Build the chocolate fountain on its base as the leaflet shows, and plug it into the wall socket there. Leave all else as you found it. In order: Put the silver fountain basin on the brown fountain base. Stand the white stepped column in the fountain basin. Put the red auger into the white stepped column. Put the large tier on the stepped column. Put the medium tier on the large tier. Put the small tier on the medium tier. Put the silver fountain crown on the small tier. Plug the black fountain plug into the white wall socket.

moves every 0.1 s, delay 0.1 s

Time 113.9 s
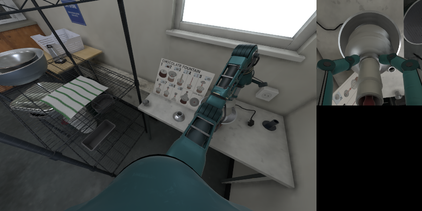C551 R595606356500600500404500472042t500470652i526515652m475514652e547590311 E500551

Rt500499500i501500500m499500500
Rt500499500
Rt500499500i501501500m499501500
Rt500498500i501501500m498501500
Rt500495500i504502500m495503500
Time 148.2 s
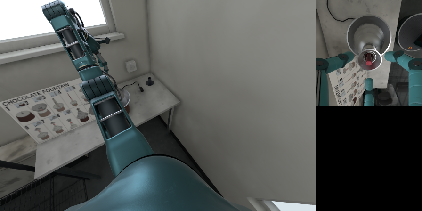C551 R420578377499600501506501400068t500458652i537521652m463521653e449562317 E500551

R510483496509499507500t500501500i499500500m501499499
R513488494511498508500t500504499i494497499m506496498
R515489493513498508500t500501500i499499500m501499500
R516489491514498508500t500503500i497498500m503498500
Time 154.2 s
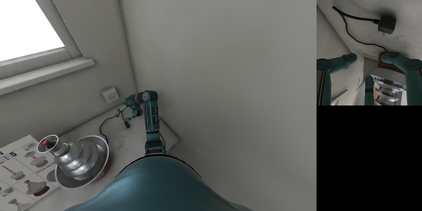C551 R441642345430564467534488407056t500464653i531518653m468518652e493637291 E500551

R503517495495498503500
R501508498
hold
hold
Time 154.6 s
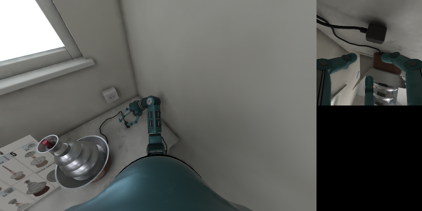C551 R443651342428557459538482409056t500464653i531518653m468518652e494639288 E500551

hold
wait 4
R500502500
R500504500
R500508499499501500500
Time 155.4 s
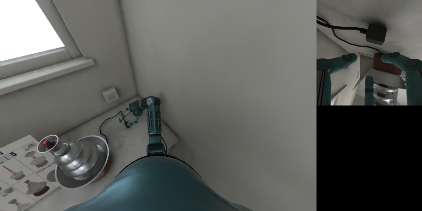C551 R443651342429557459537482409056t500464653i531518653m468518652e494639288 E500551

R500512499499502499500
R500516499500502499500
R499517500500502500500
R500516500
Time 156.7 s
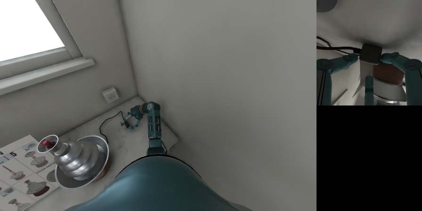C551 R443662342428557461535481408051t500467653i529517653m470517652e494641284 E500551

Rt500512494i483490492m514492493
Rt500526487i467481479m528484482
Rt500536479i458476467m536479471
Rt500534481i459477470m525486481
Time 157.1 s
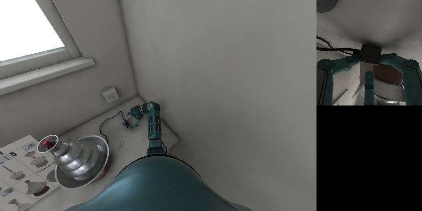C551 R443662342428557461535481408033t500471652i526515652m487507646e494641284 E500551

Rt500536480i457475467m511494494
Rt500535481m498501507
Ri456475467
R500499500m497502505
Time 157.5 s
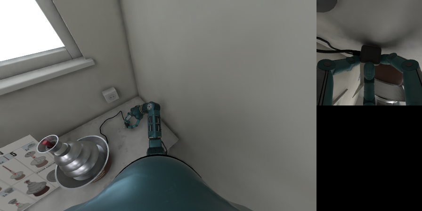C551 R443662342428557461535481408030t500473651i526515652m510494631e494641284 E500551

R500497500m498501504
R499494499t500532483i459476471m495503506
R499488499t500529486i462478475m492505508
R498484498499501500500t500526487i465480478m490506509
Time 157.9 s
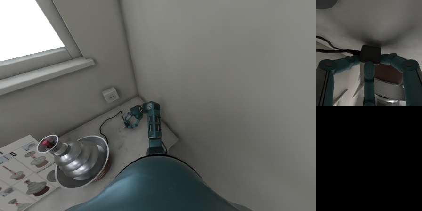C551 R442661342428557461534481408030t500473652i526515652m510494632e494641284 E500551

R496482499497503501500t500525488i466481480m490507509
R495484500494505501500t500524489i467482481
R493488502490507502500t500526487i465480479m493505507
R492492503487509503500t500527486i463479476m496503505
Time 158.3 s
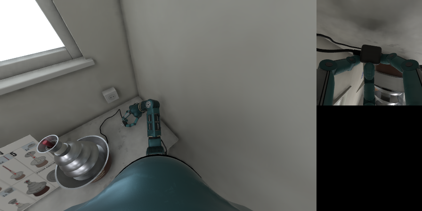C551 R441654342426555462531477408028t500472652i527515653m508495633e494641286 E500551

R492495504485510503500i462479476m496503505
R493496504485511502500t500528486i462479476m497503505
R493496505485511502500i461479475m497503504
R493496505485511503500i461479475m498503504
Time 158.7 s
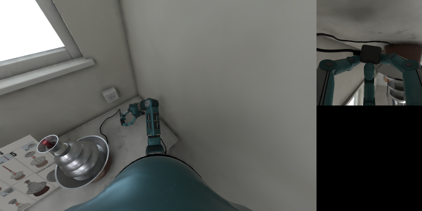C551 R437651343418544463519459411028t500473652i527515653m508495632e493640287 E500551

R494496505485511503500i461479475m498503504
R494496506485512503500i461479475m498503504
R495496506485511503500i461480475m498503504
R495497506485511503500i461480475m498503504
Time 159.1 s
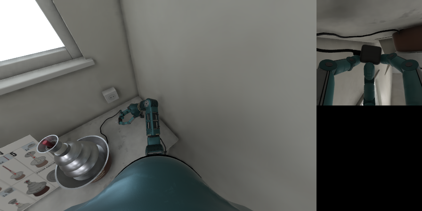C551 R434649346411532469507440420029t500473652i527515653m509495632e493640287 E500551

R496496507485511503500i461480475m498503503
R496496508484511503500i461480475m498503503
R497496509484511503500i461480475m498503503
R497496508485510503500i461480475m499503503
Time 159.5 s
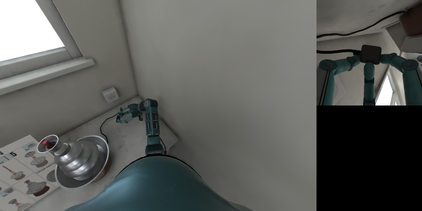C551 R432647349405522478498424435029t500473652i527515653m509495632e493640288 E500551

R497496508485510503500i461480475m499503503
R497496509485510503500i461481475m499503503
R498496510484511503500i461481475m499503502
R498495510484511503500i460481475m499503502
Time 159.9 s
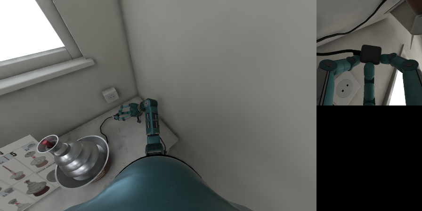C551 R431645353402513488493411455029t500473652i527515653m509495632e493639288 E500551

R499495510484510503500i460481475m500503502
R499496511485510503500i460481475m500503502
R499496511485510503500i460481475m500503502
R499496511484510503500i460481475m500503501
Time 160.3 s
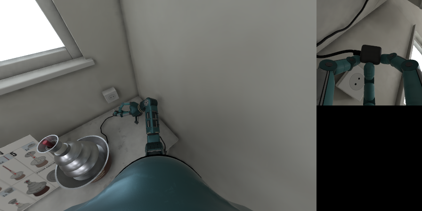C551 R430643358400507502493403478028t500473652i527515653m509495632e493638290 E500551

R499496511484510503500i460481475m500503501
R499496511484510503500i460482475m500503501
R499496512484510503500i460482475m501503501
R499496512484510503500i460482475m501503501
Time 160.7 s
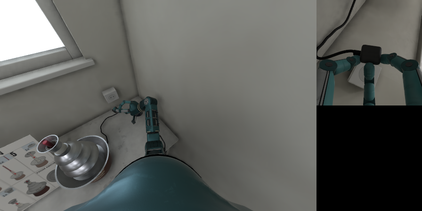C551 R430641363401505515496400503028t500473652i527515653m508495632e492637291 E500551

R500496512484511503500i460482475m501503501
R500496511485510503500i460482476m501503501
R500496510486509502500t500527487i460482476m502503501
R500496509488508502500i460482475m502503500
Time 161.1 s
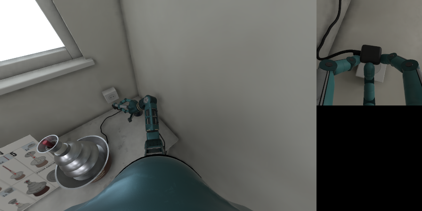C551 R430640369405505529503404526028t500473652i527515653m508495632e492636293 E500551

R500497507492505502500i460482475m502503500
R500499504495503501500i460482476m502503500
Ri460483476m502503500
R500500500i460483476m502503500
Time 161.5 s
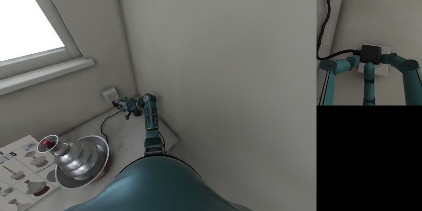C551 R430639372407508536508408538029t500473652i527515653m509495632e492635294 E500551

Ri460483476m502503500
Rt500526488i460483476m502503500
Ri460483476m502503500
R499498501i460483476m502503499
R499497503t500526487i460482475m493504508
R497495506499500500500i460482475
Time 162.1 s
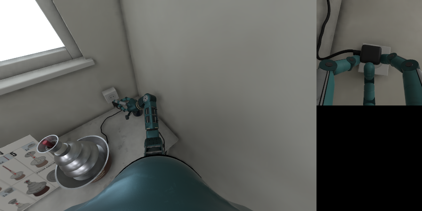C551 R430639372407508537508408539029t500473652i527515653m509495632e492635294 E500551

R496493508499499500500t500527487i459483475m495502506
R495492509i459483475m496502505
R495494509i459483475
R494496508500500499500i459483475
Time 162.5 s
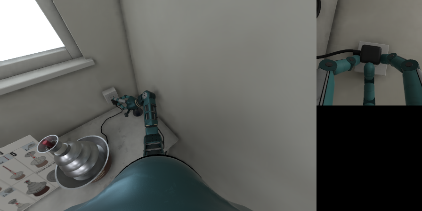C551 R428636375407508535507408540028t500473652i527515653m508495632e491632298 E500551

R494498507i459483475
R496499506i459483475
R497499505i459483475
R497499503i459483475
